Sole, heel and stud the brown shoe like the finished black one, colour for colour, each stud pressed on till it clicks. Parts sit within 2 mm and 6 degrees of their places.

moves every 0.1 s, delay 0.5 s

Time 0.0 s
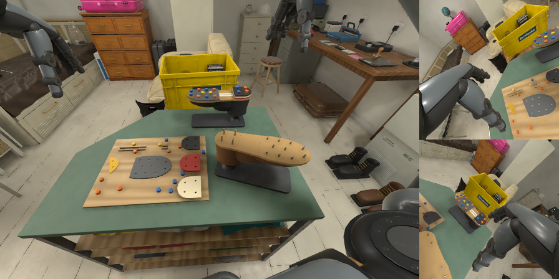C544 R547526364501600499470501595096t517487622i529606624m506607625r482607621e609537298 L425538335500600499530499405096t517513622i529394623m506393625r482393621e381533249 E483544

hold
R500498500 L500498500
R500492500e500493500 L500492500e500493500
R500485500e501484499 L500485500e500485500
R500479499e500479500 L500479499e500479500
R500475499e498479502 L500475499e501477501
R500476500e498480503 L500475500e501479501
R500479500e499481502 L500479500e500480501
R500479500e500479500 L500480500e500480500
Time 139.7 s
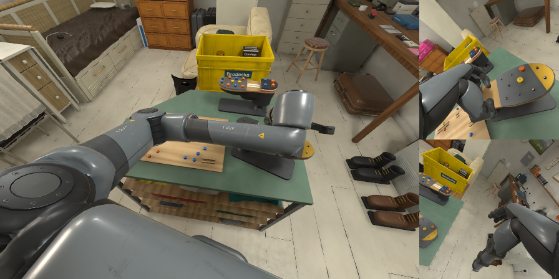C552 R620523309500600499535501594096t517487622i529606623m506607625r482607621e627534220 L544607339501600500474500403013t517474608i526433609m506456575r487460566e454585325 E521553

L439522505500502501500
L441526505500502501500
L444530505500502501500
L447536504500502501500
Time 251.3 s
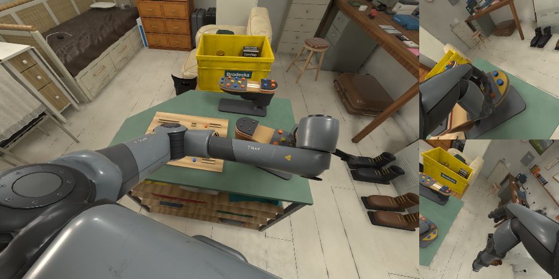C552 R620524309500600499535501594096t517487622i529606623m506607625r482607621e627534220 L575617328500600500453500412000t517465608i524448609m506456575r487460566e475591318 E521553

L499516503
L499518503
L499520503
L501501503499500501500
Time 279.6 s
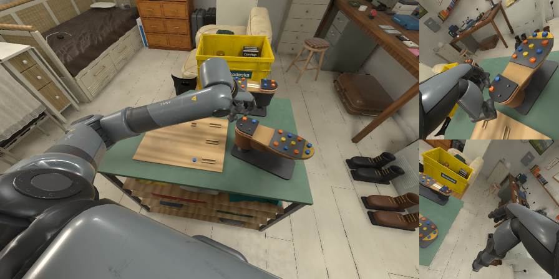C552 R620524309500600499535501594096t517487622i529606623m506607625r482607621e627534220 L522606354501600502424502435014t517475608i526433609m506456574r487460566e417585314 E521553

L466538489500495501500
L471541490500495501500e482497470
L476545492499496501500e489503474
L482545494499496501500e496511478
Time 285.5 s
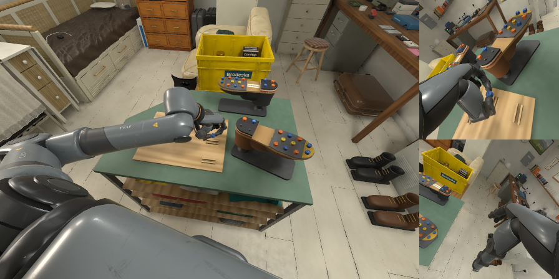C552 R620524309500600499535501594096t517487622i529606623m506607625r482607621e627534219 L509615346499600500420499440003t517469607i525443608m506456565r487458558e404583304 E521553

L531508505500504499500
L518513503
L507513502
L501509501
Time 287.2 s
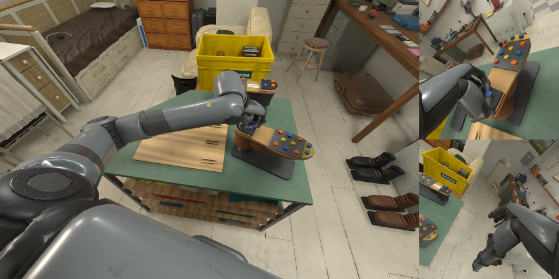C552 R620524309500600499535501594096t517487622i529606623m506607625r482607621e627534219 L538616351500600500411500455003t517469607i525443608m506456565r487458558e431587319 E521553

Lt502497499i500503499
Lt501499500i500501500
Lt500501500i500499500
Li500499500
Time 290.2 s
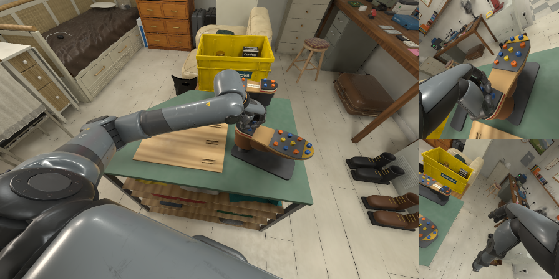C552 R620524309500600499535501594096t517487622i529606623m506607625r482607621e628534220 L538614351500600500411500455000t517464608i524449609m506456575r487460566e431587320 E521553

L499515500
L499518500t501497501i500502500m500500497r500500497
L499520501
L500501502499500501500t501495501i500503500m500500497r500499497
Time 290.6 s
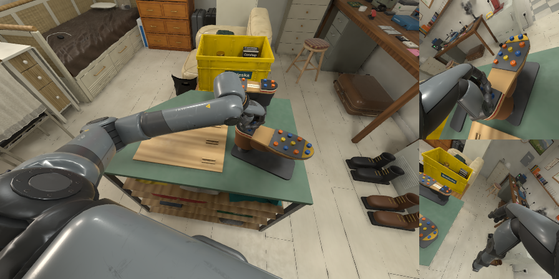C552 R620524309500600499535501594096t517487622i529606623m506607625r482607621e628534220 L539615351501600501411501455000t517463605i524450606m506456572r487460564e431587320 E521553

L500501501
Lt501495499i500504498m500500497r500499498
Li500505498m500500497r500499498
Lt501495499
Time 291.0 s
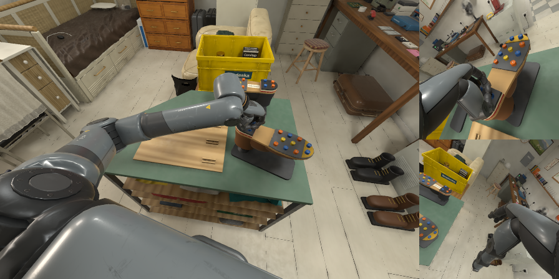C552 R620524309500600499535500594096t517487622i529606623m506607625r482607621e628534220 L539615351502600501411502455000t517463604i524450605m506456569r487460560e431588320 E521553

Lm500499498
L499500500500500501500t501496499i500504498r500499499
L497490500t500501500i500497500m500500502r500500502
L491481503500497501500t500509502i501487501m500502507r500502506
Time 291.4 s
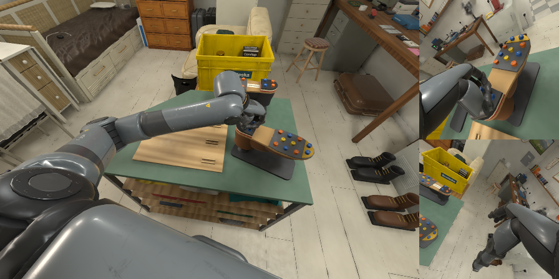C552 R620524309500600499535501594096t517487622i529606623m506607625r482607621e628534220 L539614351501600500411501455000t517461605i524451607m506456565r487458558e431587320 E521553

L476481511500487500500t500513502i501483502m500500507r500501507
L461490518500476500500t500512502i501486502m500500506r500501506
L455501520500470500500m500499505r500500505
L456508520500467500500t500503500m500500504r500501503
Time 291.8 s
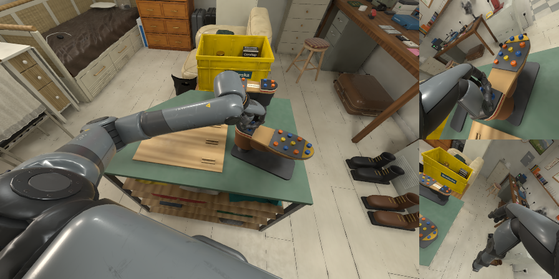C552 R620524309500600499535501594096t517487622i529606623m506607625r482607621e627534219 L538613351500600500411500455000t517461606i524450607m506455564r486458557e431586320 E521553

L458512520500465500500
L461513519500465501500
L463515517500465501500
L464515517500466500500e497506493
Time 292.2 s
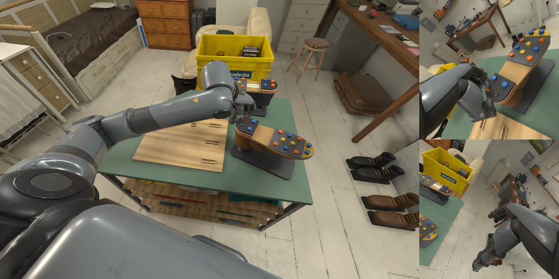C552 R620524309500600499535501594096t517487622i529606623m506607625r482607621e627534220 L524608357500600500429500430012t517474608i526434609m506456573r487459565e422585316 E521553

L465515517500466500500e500506495
L465516516500465501500e504508496
L466517516500465501500e507510497
L467517516500465501500e509510498
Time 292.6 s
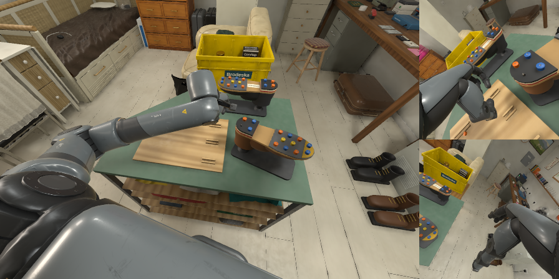C552 R620524309500600499535501594096t517487622i529606623m506607625r482607621e627534219 L506614365500600500474500403013t517475608i526433609m506456575r487460567e417589311 E521553

L467518515500465500500e510510499
L467519515500466500500
L466520516500466501500
L466521516500465501500
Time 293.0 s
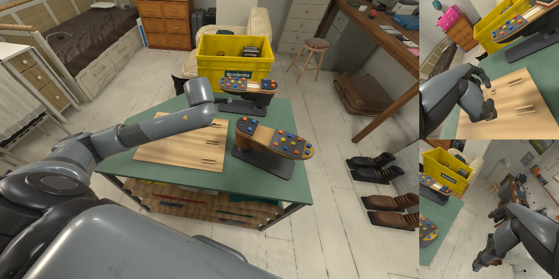C552 R620524309500600499535501594096t517487622i529606623m506607625r482607621e627534219 L490621373501600499526499404013t517475608i526433609m506456575r487460567e417592308 E521553

L465523516500465500500
L465525516500467500500
L466526516500469500500e515502505
L468527515500472500500e514500506
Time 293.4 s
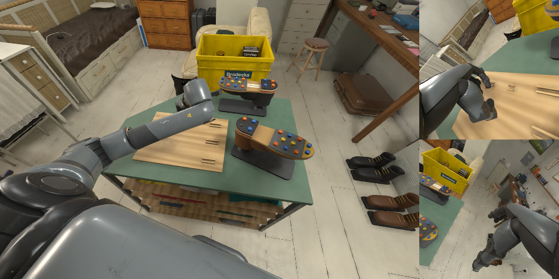C552 R620524309500600499535501594096t517487622i529606623m506607625r482607621e627534219 L475629379501600499572499430013t517475608i526433609m506456575r487460567e422597308 E521553

L474527512500478500500e513500505
L480525509500485501500
L487520506501493501500
L494515503501498500500
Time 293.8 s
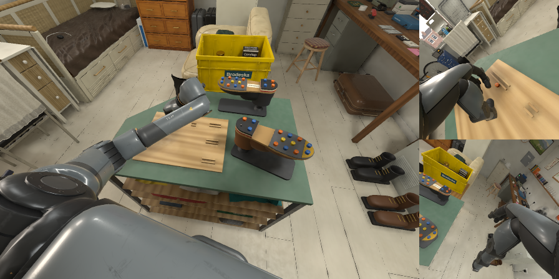C552 R620524309500600499535501594096t517487622i529606623m506607625r482607621e627534219 L460640386501600499597498475013t517475608i526433609m506456575r487460567e429600309 E521553

L498508500
hold
hold
hold
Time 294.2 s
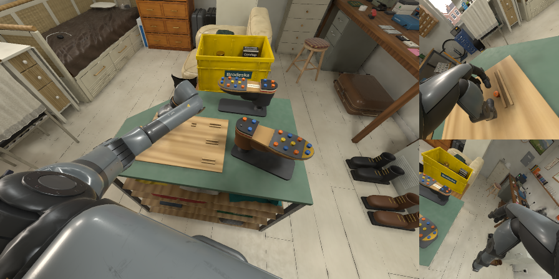C552 R620524309500600499535501594096t517487622i529606623m506607625r482607621e627534219 L451651391501600499600499499013t517475608i526433609m506456575r487460567e434600310 E521553

L499501500500500501500
L499503501500500502500
L499505501
L500505500
L500506500
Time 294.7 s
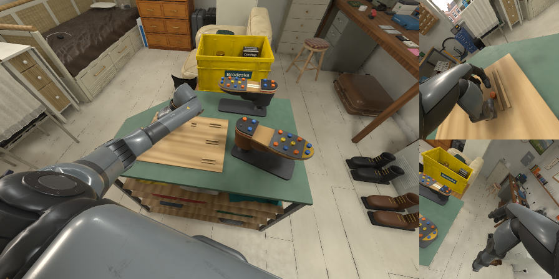C552 R620524309500600499535501594096t517487622i529606623m506607625r482607621e627534219 L450653391501600500600499499013t517475608i526433609m506456575r487460567e434600310 E521553

L500506500
L500505500
L500505500
L500506499
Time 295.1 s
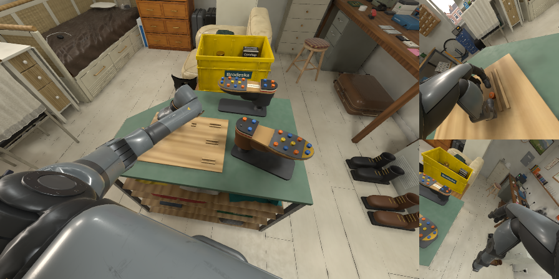C552 R620524309500600499535501594096t517487622i529606623m506607625r482607621e627534219 L450655391500600500600500499013t517475608i526433609m506456575r487460567e435600310 E521553

L500500500
hold
hold
hold
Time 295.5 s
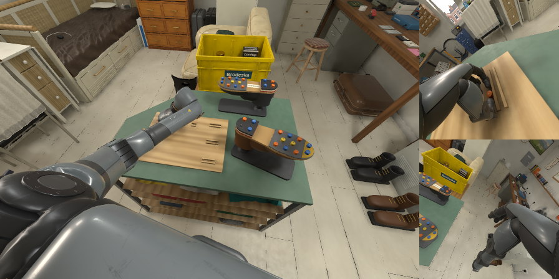C552 R620524309500600499535501594096t517487622i529606623m506607625r482607621e627534219 L450657391499600500600501499013t517475608i526433609m506456575r487460567e435601310 E521553

L500500499
hold
Lt500495500i499505500
hold
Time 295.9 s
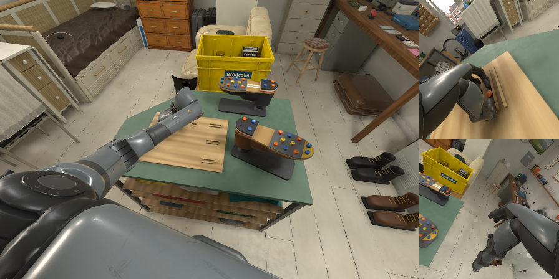C552 R620524309500600499535501594096t517487622i529606623m506607625r482607621e627534219 L450657391500600500600500499013t517475608i526433609m506456575r487460567e435601310 E521553

L500501500i499505500
Li499505500
L500501500t500499500i499505500
Lt500498500i499505500
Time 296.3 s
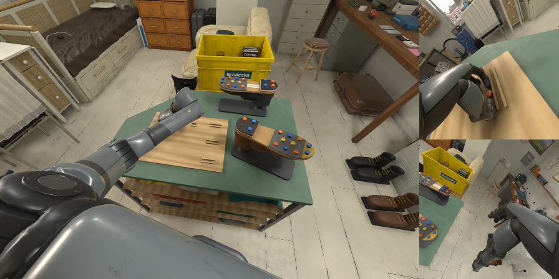C552 R620524309500600499535501594096t517487622i529606623m506607625r482607621e627534219 L450657391500600500600500499013t517475608i526433609m506456575r487460567e435601310 E521553

Lt500502500i500501500
L500502500t501500499i500502498m500500499r500500499
Lt501498499i500503498m500500497r500500497
L500501500
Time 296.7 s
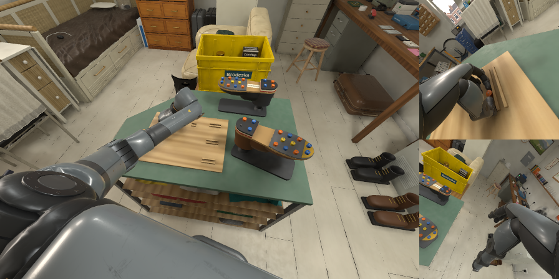C552 R620524309500600499535501594096t517487622i529606623m506607625r482607621e627534219 L450657391500600500600500499005t517470608i525440609m506456575r487460567e435601310 E521553

Lt501496499i500503499m500500497r500500497
Lt500496499i500503499m500500497r500500497
Lm500500497r500500497
Li500504499m500500497r500500497
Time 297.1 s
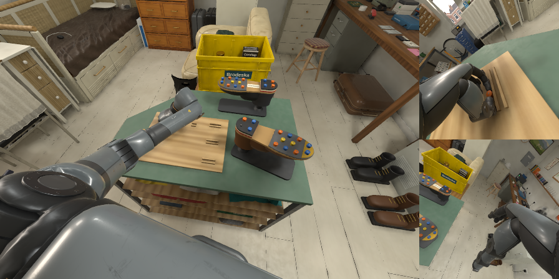C552 R620524309500600499535501594096t517487622i529606623m506607625r482607621e627534219 L450657391500600500600500499005t517470607i525442608m506456575r487460566e435601310 E521553

Lm500500497r500500497
L501496500
L503486499m500500497r500499499
L508476496500503500500
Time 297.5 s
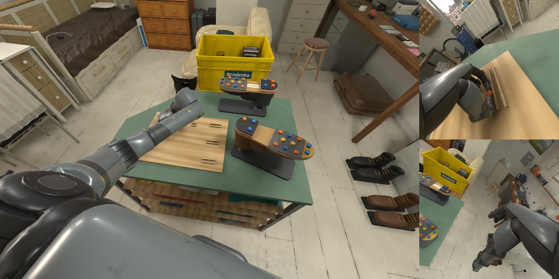C552 R620524309500600499535501594096t517487622i529606623m506607625r482607621e627534219 L450657391500600500600500499003t517469607i525443608m506456571r487460562e435601310 E521553

L520470490500508500500
L531467487501511500500r500499499e486490504
L534469486501513500500e476471515
L533474485499514500500e477463519
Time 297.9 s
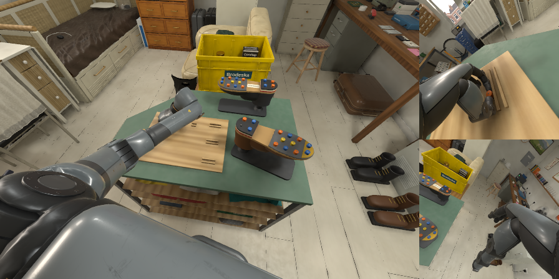C552 R620524309500600499535501594096t517487622i529606623m506607625r482607621e627534219 L450656391500600500600500499003t517469607i525443609m506456567r487460559e435601310 E521553

L534476484499515500500e486466518
L536475483499517500500e493471515
L538475482499518499500e499473515
L539475482499518499500e501471515
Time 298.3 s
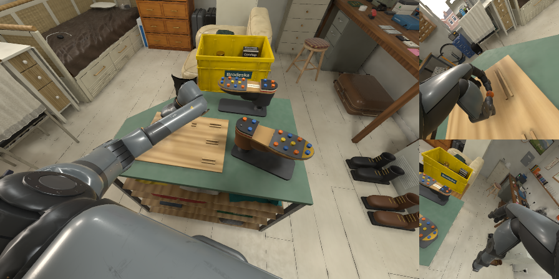C552 R620524309500600499535501594096t517487622i529606623m506607625r482607621e627534219 L460642387500600501599500486003t517469607i525443609m506456565r487458558e428595313 E521553

L538476483499518500500e505467517
L537478484499518500500e508466516
L538479483500518499500e511466515
L539479482500518499500e514465514
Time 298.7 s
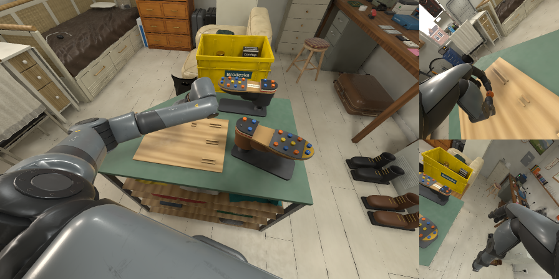C552 R620524309500600499535501594096t517487622i529606623m506607625r482607621e627534219 L476632379499600501593501463003t517469607i525443609m506456565r487458558e425582319 E521553

L541479481499518500500e518466513
L543480481499518500500e522471511
L544482480499517499500e525477509
L543485480500515499500e526485507
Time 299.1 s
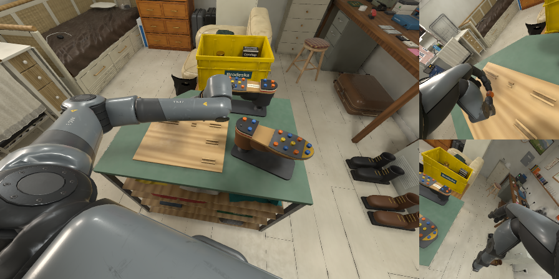C552 R620524309500600499535501594096t517487622i529606623m506607625r482607621e627534219 L493622372500600501579501438003t517469607i525443609m506456565r487458558e428567327 E521553

L540491482500512500500e527494505
L534498485500509500500e526489504
L523505490500505499500e518491502
L512510494
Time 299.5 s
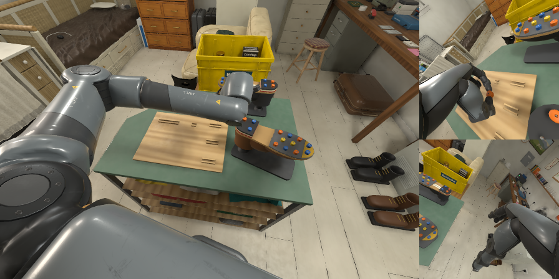C552 R620524309500600499535501594096t517487622i529606623m506607625r482607621e627534219 L514612362500600500556500417003t517469607i525443609m506456565r487458558e438555332 E521553

L504508497
hold
L500501500500500500500
hold
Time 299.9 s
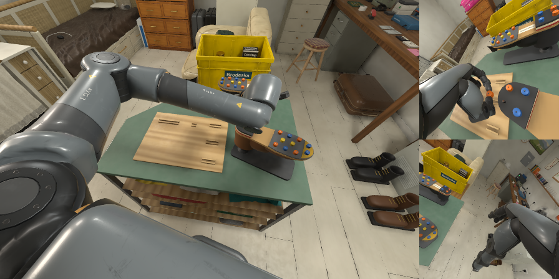C552 R620524309500600499535501594096t517487622i529606623m506607625r482607621e627534219 L528610356500600501544501410003t517469607i525443609m506456565r487458558e449550334 E521553

hold
L499503501
L498506502
L499507502
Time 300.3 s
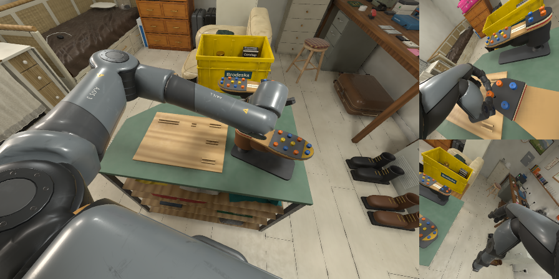C552 R620524309500600499535501594096t517487622i529606623m506607625r482607621e627534219 L530613355500600500544500410003t517469607i525443609m506456565r487458558e450552334 E521553

L500506501
L500505500
L500504500
hold
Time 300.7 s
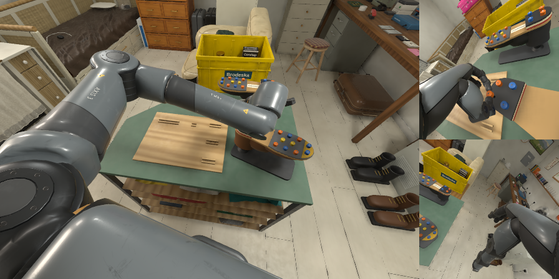C552 R620524309500600499535501594096t517487622i529606623m506607625r482607621e627534219 L529614356500600500544500410003t517469607i525443609m506456565r487458558e450553334 E521553

hold
hold
Lt501498500i500502499
Lt500499500i500501500
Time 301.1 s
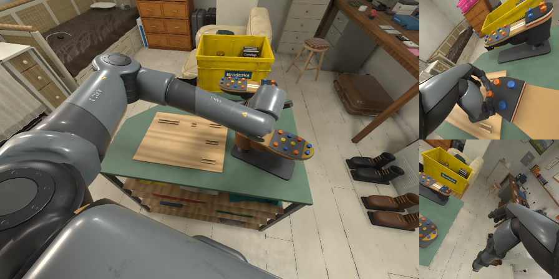C552 R620524309500600499535501594096t517487622i529606623m506607625r482607621e627534219 L529617356500600500544500410003t516469607i525443609m506456565r487458558e450554334 E521553

Lt500501500i500499500
Lt500502500i500498500
Lt500502500i500497500
Lt500503500i500497500
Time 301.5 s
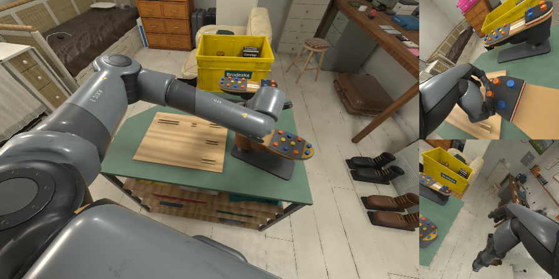C552 R620524309500600499535501594096t517487622i529606623m506607625r482607621e627534219 L529617356500600500544500410003t516469607i525443609m506456565r487458558e450554334 E521553

Li500497500
Lt501501500i501496500m500500502r500501502
L500498499t501498500m500500506r500501505
L500495499m500500506r500501505
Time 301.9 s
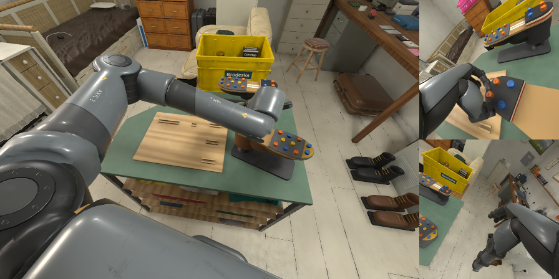C552 R620524309500600499535501594096t517487622i529606623m506607625r482607621e627534219 L529617356500600500544500410006t516472607i525441609m506456565r487458558e450554334 E521553

L500492500m500500506r500501506
L501490499m500500504
L502492498m500500503r500500503
L501496499
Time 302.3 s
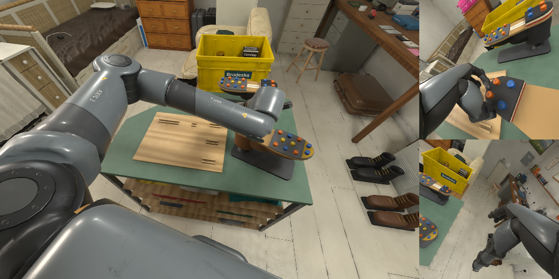C552 R620524309500600499535501594096t517487622i529606623m506607625r482607621e627534219 L530617356500600500544500410010t517473607i525437609m506456568r487459560e450554334 E521553

hold
hold
Lt501498500i500503499
L500501500t500496500i499505499
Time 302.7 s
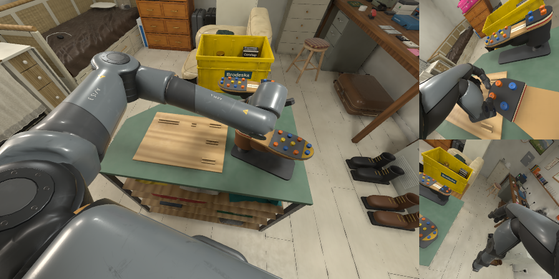C552 R620524309500600499535501594096t517487622i529606623m506607625r482607621e627534219 L530613355500600500544500410009t517471607i525436609m506456574r487460566e450552334 E521553

L500502500t500496500
L500502500t500497500i500505500
L500502500t500498500i499504500
L500503500t500498500i499504500
L500503500t500497500i500505500
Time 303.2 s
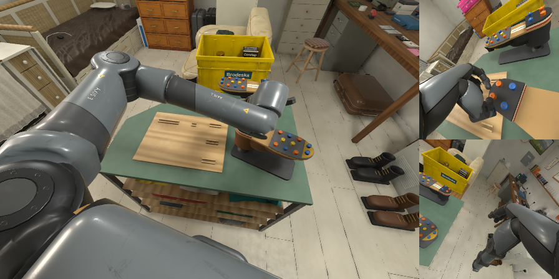C552 R620524309500600499535501594096t517487622i529606623m506607625r482607621e627534219 L530613355500600500544500410006t517470607i525439609m506456575r487460566e450552334 E521553

L500504499t500496500i500504500
L500505499t500501500i500502500
L499507500t501499499i500500499
L499509501t501498499i500501499m500500498r500500498
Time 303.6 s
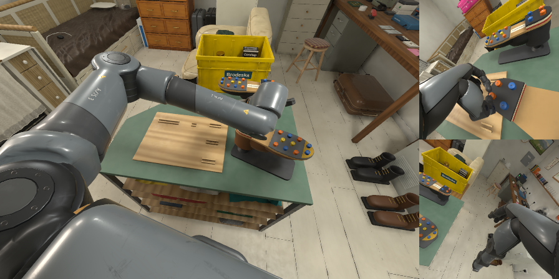C552 R620524309500600499535501594096t517487622i529606623m506607625r482607621e627534219 L530614356500600500544500410000t517466608i525445609m506456575r487460566e451553334 E521553

L499511500m500500497r500500497
L499513500
L499515500m500500497r500500497
L499516501
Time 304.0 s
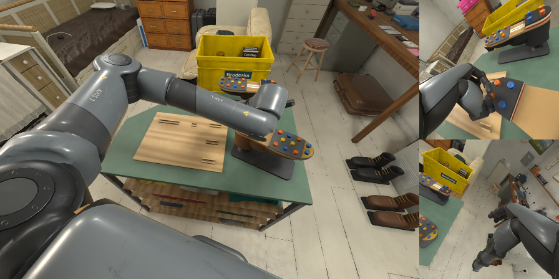C552 R620524309500600499535501594096t517487622i529606623m506607625r482607621e627534219 L530615356501600501544501410000t517465607i524448608m506456575r487460566e451554334 E521553

L499519501
L501502502499500500500
L500501502498500501500
L500503502m500500499r500499499
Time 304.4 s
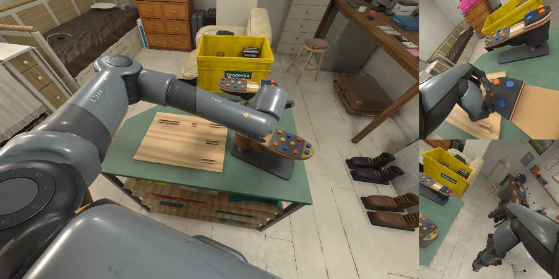C552 R620524309500600499535501594096t517487622i529606623m506607625r482607621e628534220 L531616356501600502544501410000t517465606i525447606m506456571r487460563e451554335 E521553

Lt500498500i500502499
Lt500497500m500500498r500499499
Lt500497500i500503499m500500498r500500498
L499502500t500497500m500500498r500500498
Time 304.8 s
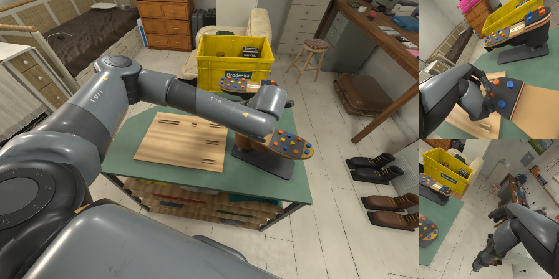C552 R620524309500600499535501594096t517487622i529606623m506607625r482607621e627534219 L531615356501600501544500410000t518464606i524448607m506456570r487460562e451554334 E521553

L498494500t500501501i500498501m500500499r500500499
L498484499499500501500t499510503i501487502m500500504r500501504
L495472494t500518502i502478502m500500506r500501506e496475501
L490464488i502479501m500500506r500500506e493456499
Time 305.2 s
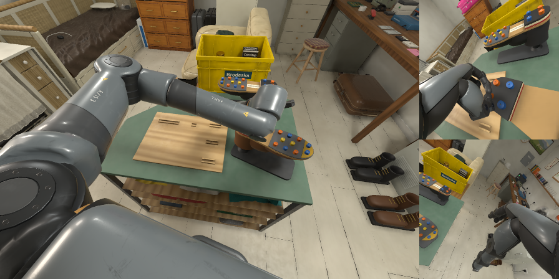C552 R620524309500600499535501594096t517487622i529606623m506607625r482607621e627534219 L531615356501600501544500410000t518462605i524449606m506456568r487459560e451554334 E521553

L487462483t500512500m500500504r500500504e489450496
L484464480e488454492
L485468481499500501500e488462491
L486475483e490474492
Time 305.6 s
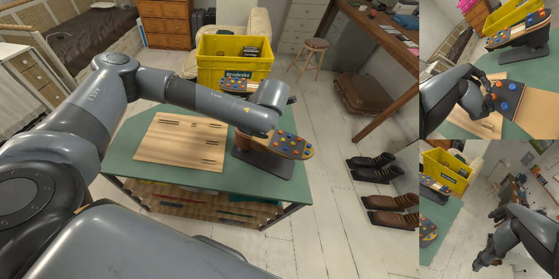C552 R620525309500600499535501594096t517487622i529606623m506607625r482607621e627534218 L529609354500600500544500410006t517470608i525438609m506456571r487460563e450550333 E521553

L489484486t500501500e490486495
L492493489e494490496
L495498494e497493497
hold
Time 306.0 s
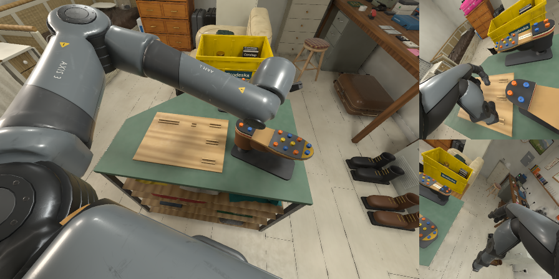C552 R620524309500600499535501594096t517487622i529606623m506607625r482607621e627534219 L523593347500600500544500410024t517481608i527425609m506456575r487460567e444529331 E521553

hold
hold
hold
hold
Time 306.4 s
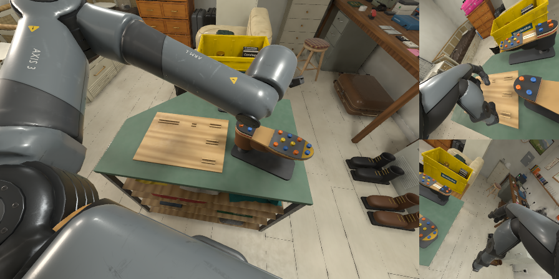C552 R620524309500600499535501594096t517487622i529606623m506607625r482607621e627534219 L519589342499600500544500410025t517482608i527425609m506456575r487460567e441524329 E521553

hold
hold
hold
hold
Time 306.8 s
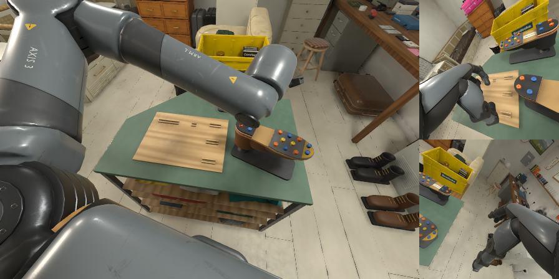C552 R620524309500600499535501594096t517487622i529606623m506607625r482607621e627534219 L519589342499600500544500410025t517482608i527425609m506456575r487460567e441524329 E521553

hold
hold
hold
hold
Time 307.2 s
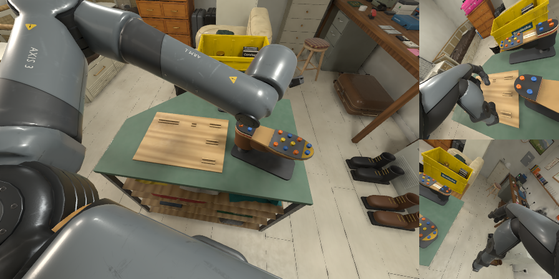C552 R620524309500600499535501594096t517487622i529606623m506607625r482607621e627534219 L519589342499600500544500410025t517482608i527425609m506456575r487460567e441524329 E521553

hold
hold
hold
hold
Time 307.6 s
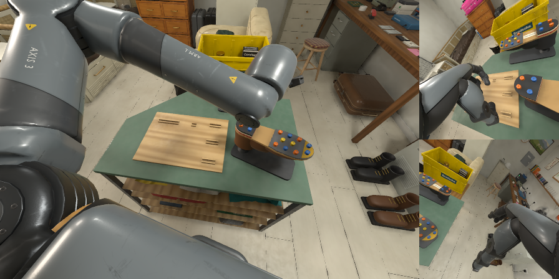C552 R620524309500600499535501594096t517487622i529606623m506607625r482607621e627534219 L519589342499600500544500410025t517482608i527425609m506456575r487460567e441524329 E521553

done
